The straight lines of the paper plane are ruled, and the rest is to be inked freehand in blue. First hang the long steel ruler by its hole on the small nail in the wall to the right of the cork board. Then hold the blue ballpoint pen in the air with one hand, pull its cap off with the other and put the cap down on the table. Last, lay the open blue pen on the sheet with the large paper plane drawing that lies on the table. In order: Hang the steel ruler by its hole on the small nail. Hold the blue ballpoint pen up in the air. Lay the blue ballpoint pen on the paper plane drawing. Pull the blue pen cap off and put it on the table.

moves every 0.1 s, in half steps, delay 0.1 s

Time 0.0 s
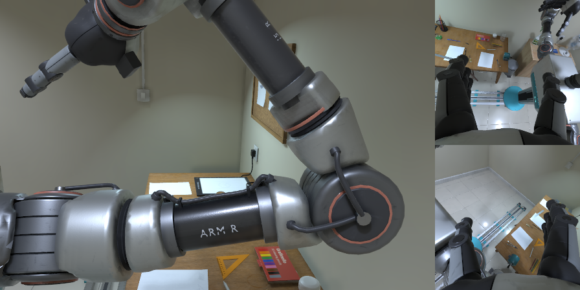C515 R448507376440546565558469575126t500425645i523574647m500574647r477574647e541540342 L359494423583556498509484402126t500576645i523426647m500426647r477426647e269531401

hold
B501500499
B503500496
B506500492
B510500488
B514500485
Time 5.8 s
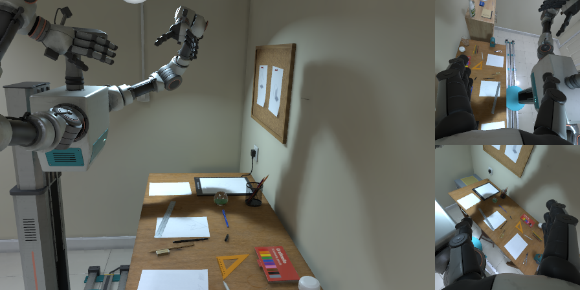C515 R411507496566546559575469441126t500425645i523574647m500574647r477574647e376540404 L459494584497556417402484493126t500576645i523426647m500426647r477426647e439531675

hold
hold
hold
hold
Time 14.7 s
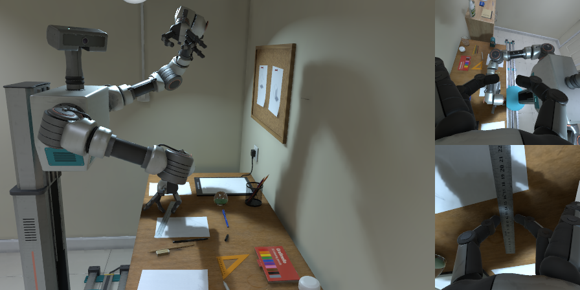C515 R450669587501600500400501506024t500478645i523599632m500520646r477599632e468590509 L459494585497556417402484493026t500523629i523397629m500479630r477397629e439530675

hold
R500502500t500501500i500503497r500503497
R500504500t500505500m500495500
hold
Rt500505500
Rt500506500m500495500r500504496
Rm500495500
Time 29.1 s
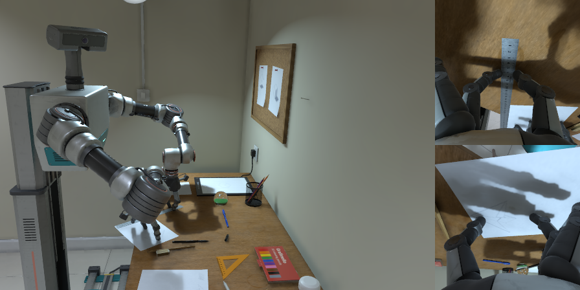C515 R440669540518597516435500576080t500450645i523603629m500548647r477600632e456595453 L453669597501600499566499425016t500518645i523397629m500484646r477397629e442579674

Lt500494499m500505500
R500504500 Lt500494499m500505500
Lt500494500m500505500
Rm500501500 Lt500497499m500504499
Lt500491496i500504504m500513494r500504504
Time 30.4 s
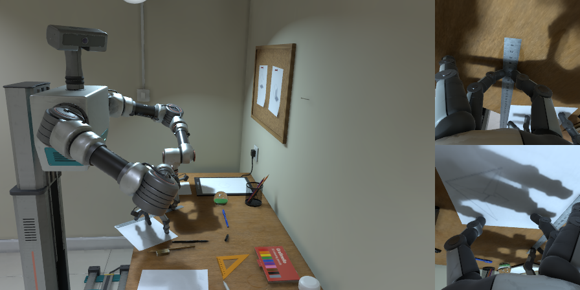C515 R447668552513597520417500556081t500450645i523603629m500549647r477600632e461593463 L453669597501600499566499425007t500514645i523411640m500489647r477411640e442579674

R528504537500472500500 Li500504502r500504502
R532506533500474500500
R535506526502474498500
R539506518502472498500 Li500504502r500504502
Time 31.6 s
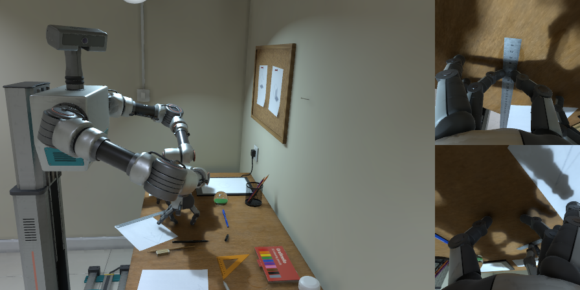C515 R471669562500597524400500501050t500463644i523597634m500531645r477591639e466586469 L453669597501600499566499425007t500513645i523421645m500489647r477421645e442579674

R538506496500480500500t500483500r500509493
R524506497500488500500t500487499m500508500
R510506498t500494500m500503501r500505496
R502506498t500501500r500504497
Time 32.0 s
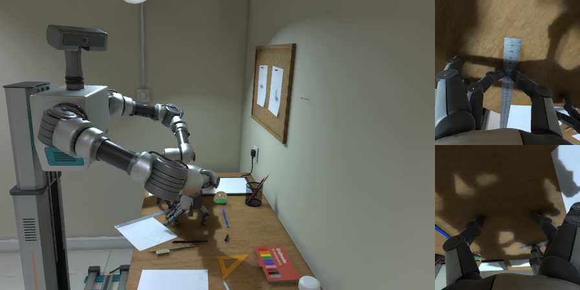C515 R478669561497597524401499488086t500447644i523602629m500550646r477597634e466586470 L453669597501600499566499425006t500513645i523421645m500489647r477421645e442579674

R500506498t500504501r500504497
Rm500498500r500504496
Rr500503497
Rt500503500m500497500r500504496
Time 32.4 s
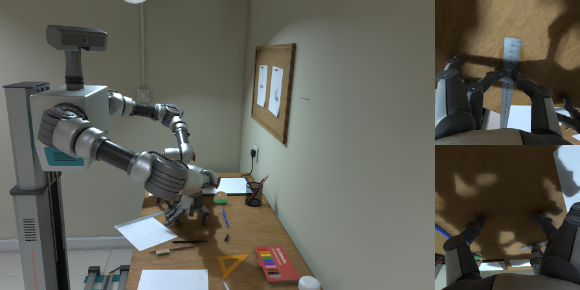C515 R478669561497597524401500488085t500448645i523602629m500551646r477599633e466586470 L453669597501600499566499425006t500513645i523421645m500490647r477421645e442579674

Rm500496501r500504496
R500498500t500504500
R498484498m500495501
R494468496500504500500t500501500m500497500
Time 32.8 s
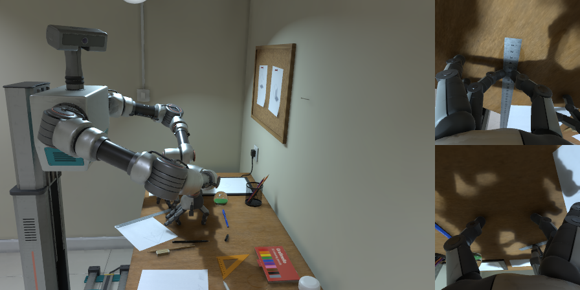C515 R478668561497597524401500488080t500450645i523602629m500549647r477599633e466586470 L453669597501600499566499425006t500513645i523421645m500490647r477421645e442579674

R479466489496514500500m500500499
R467472482492526500500t500499500m500501500
R459484478490532500500m500501500r500504496
R459490478490534502500
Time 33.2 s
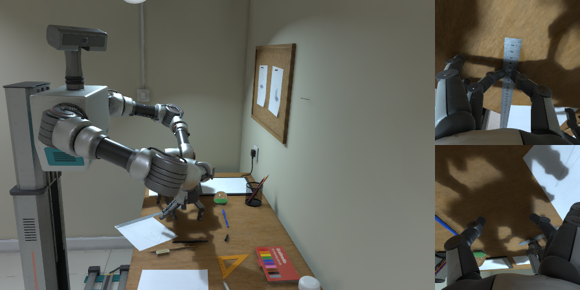C515 R472661558501598520400500505080t500450645i523602629m500548647r477599633e467581467 L453669597501600499566499425005t500512645i523421645m500490646r477421645e442579674

R457494478490534502500
R457496478488534503500
R457500478490534502500r500504496
R457502478490534502500e500502502
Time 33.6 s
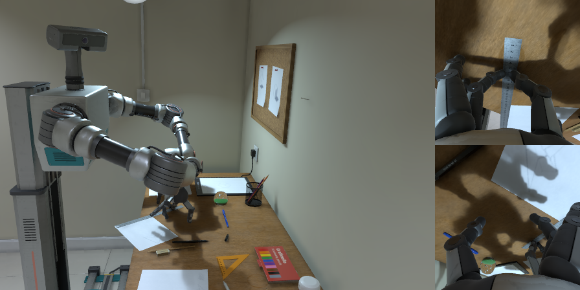C515 R464660553503599513404500528080t500450645i523602629m500548647r477598633e466581466 L453669597500600499566499425005t500512645i523421645m500490646r477421645e442579674

R459504478490534504500e500502502
R459506480492534504500e498508500
R459508478494534504500r500504496e494516496
R459510478494534504500e494516496
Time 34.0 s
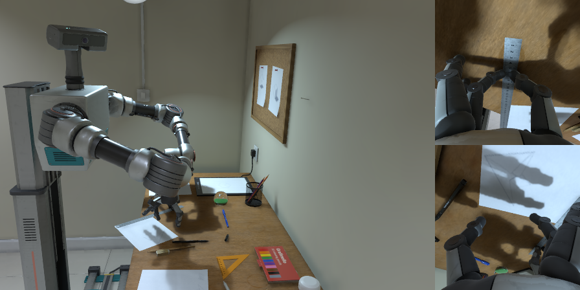C515 R453662548504600506416500554080t500450645i523602629m500548647r477598633e466583465 L453669597500600499566499425005t500512645i523421645m500490646r477421645e442579674

R461510480494534506500
R463510480494532506500r500507494
R469508483494526504500
R477506487496518502500r500504496
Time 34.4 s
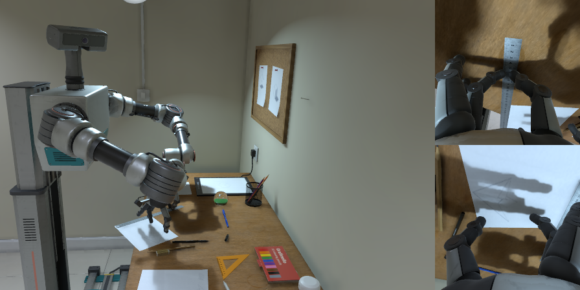C515 R446663544501600502429500571080t500450645i523602629m500548647r477600631e464586464 L453669597500600499566499425005t500512644i523421645m500490646r477421645e442579674

R488504495498510502500r500501499
R496502498
R500500500r500503498
hold
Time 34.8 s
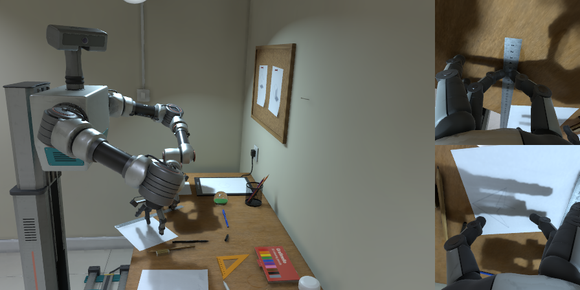C515 R444664543500600500434500575080t500450645i523602629m500548647r477601631e464587464 L453669597500600499566499425005t500512644i523421645m500490646r477421645e442579674

Rr500501499
Rt500496501i500496503m500504501r500497503
Rt500488502i500490508m500512502r500487510 Li500501500m500517491r500501500
Rt500480501i500482512m500516501r500481513
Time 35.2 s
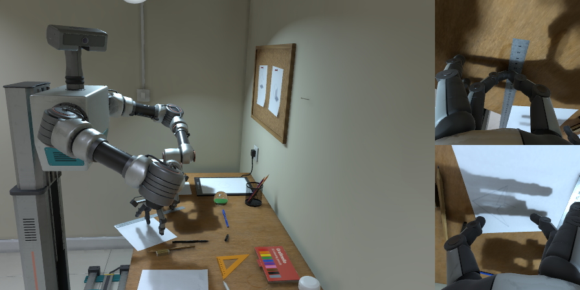C515 R444664543500600500434500575085t500448645i523600632m500550647r477601631e464587464 L453669597500600499566499425000t500508643i523421645m500496644r477421645e442579674

Rt500479499i500477513m500516500r500477513
Rt500486499i500481510m500515498r500483509
Rt500494499i500489505m500509498r500489505
Rt500496499m500505499r500495502 Lm500516491
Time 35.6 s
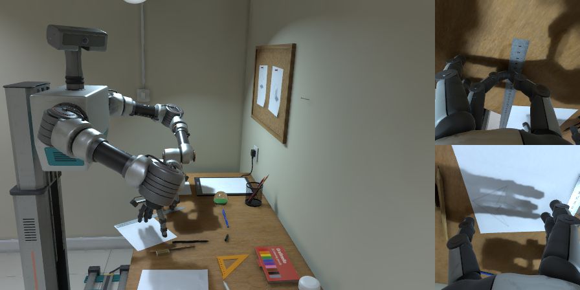C515 R444664543500600500434500575126t500427646i523576646m500572647r477576646e464587464 L453669597501600499566499425000t500508643i523422645m500496644r477423645e442579674

Lt500490494m500515491
Rt500501499i500497500m500497500r500497500 Lt500493496i500503501m500511494r500503501
R500504500t500508500i500491500m500491500r500492500 Lt500500499i500507503m500502499r500507503
R500506500t500512500i500488500m500488500r500488500 Lt500503502i500474484m500496503r500474484
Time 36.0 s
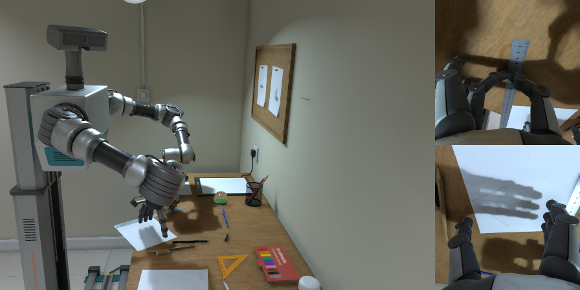C515 R444664543500600500434500575126t500427645i523572647m500571647r477572647e464587464 L453669597501600499566499425000t500508643i523424646m500496644r477424646e442579674

Rt500511500i500488500m500489500r500488500 Lt500503502m500496503
Rt500508500i500496500m500496500r500496500 Lt500503502
Rt500502500m500501500 L500500500t500501501m500501501
Rt500497500i500499500m500499500r500499500 Lt500500501
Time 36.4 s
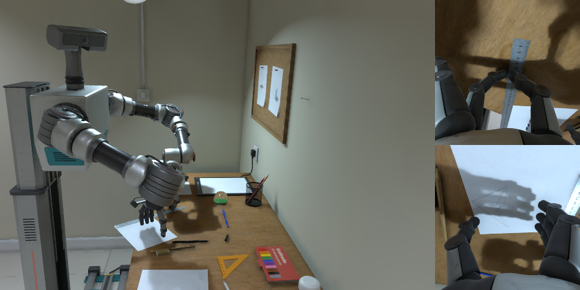C515 R444665543500600500434500575103t500439646i523561647m500560647r477561647e464588464 L453669597501600499566499425000t500510643i523399631m500493646r477399631e442579674

Rt500497500i500497500m500498500r500497500 Lm500502500
Rt500499500m500497500 Lt500499501
Rt500502500i500497500m500497500r500497500 Lt500498501
Rt500504500i500497500m500497500r500497500 Lt500502501m500497500
R498502498500504500500t500500499i500499500m500501500r500500499 L500500500t500509501m500491500
R496506496500508500500t500501500m500500499r500499500 L500494500t500516500m500487500
R498508496t500501499i500501500m500501500r500501500 L506490502t500517500
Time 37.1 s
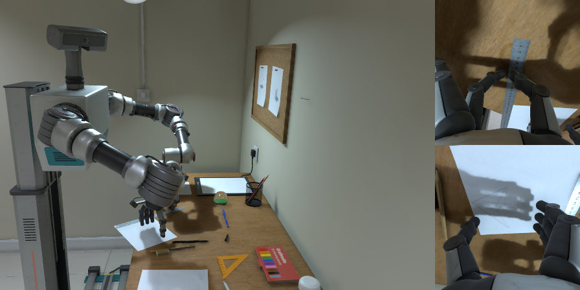C515 R443665542500600500436500577102t500438645i523557647m500558647r477557646e463588463 L453668597500600499566499425012t500515645i523398630m500486647r477398630e442579674

R500508498 L514490501t500508500
R500506500 L520494503500504500500t500502500
R500506500t500501500 L520498503500510500500t500498500
R500506500 L520502503500510498500
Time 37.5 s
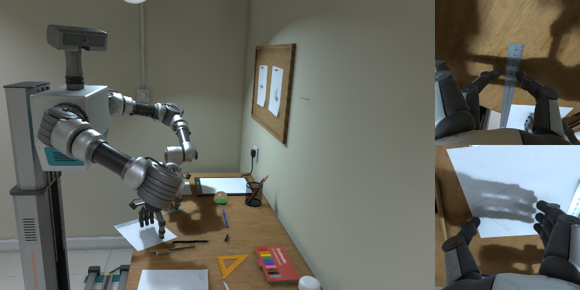C515 R443667542500600500437500577101t500440645i523557647m500558647r477558647e463589463 L456667598500600499564499423026t500523645i523398630m500480647r477398630e442578674

R500508500 L520504503
R500506500 L514506501
R500504500 L506510500
R500504500 L502510500
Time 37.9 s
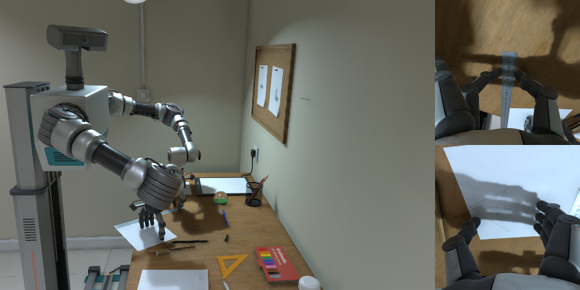C515 R443668542500600500437500577100t500440645i523557647m500558647r477558647e463590463 L459668598501600499561499421025t500522645i523398630m500480647r477398630e442578674

R500506500 L500510500
hold
L500506500
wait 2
R500502500 Lt500496500m500503500
R500504500 Lt500495500m500504500
R500504500
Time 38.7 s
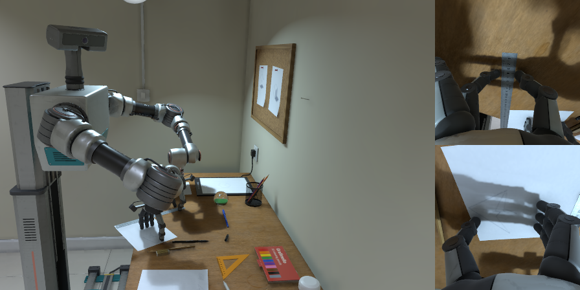C515 R443669542500600500437500577100t500440645i523557647m500558647r477558647e462590463 L459669598501600499561499421024t500521645i523398630m500480646r477398630e442579673

Ri500501500 Lt500495500m500504500
R500506500 L498506502t500495500m500504501
Lt500495500m500504501
Lt500495500m500504500
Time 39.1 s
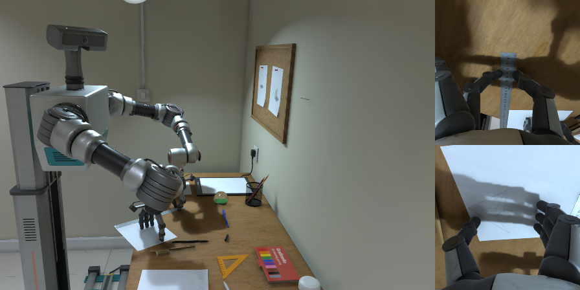C515 R443669542500600501437499577100t500440645i523557647m500558647r477558647e462591463 L459669598502600499561498421014t500517645i523398630m500485646r477398630e442579674

Lt500495500m500505500
Lt500494500m500505500
Ri500502500 Lm500505500
R502506502m500499499 Lt500497498m500504498
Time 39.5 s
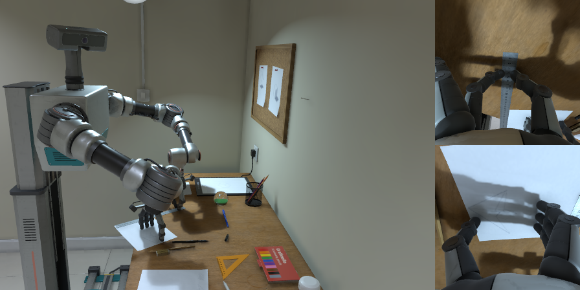C515 R443669542500600501437499577100t500440645i523557647m500558647r477558647e462591463 L459669598502600499561498421008t500513646i523398630m500488647r477398630e442578674

R507506514498494500500 Lt500493496i500502501m500510495r500502501
R511506527498486500500 Lt500490495i500505504m500515493r500505504
R516508535500482500500m500501500 L500508502500500502500i500508506r500508506
R518508539500480498500 Li500506505r500506505
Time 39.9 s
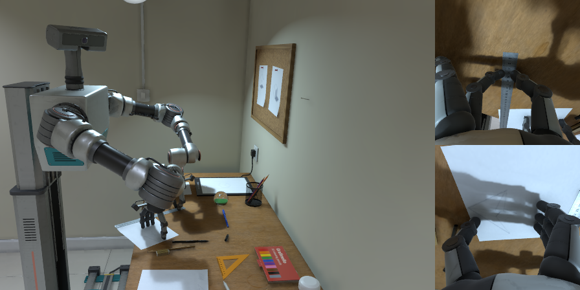C515 R444669545499600500432499573099t500440645i523557647m500557646r477558646e463591466 L459669598502600499561498421008t500514645i523404635m500488647r477404635e442579674

R520508541500480498500 Li500503502r500503502
R520508541500480500500i500503500 Li500501501r500501501
R522508541500478498500
R524508541500476498500 Li500503502r500503502
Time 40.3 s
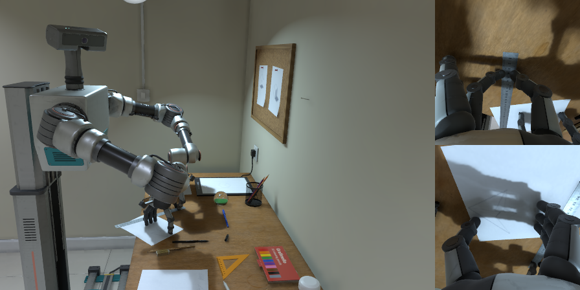C515 R448669554499600500421499561100t500440645i523558647m500558646r477558646e466590474 L459669598501600499561498421006t500513645i523410639m500489646r477410639e442579674

R526508539500478500500 Li500502501r500502501
R528508535500478500500i500501500
R527508531500476498500 Li500501501r500501501
R529508527502476498500t500499500r500499501 Li500503502r500503502
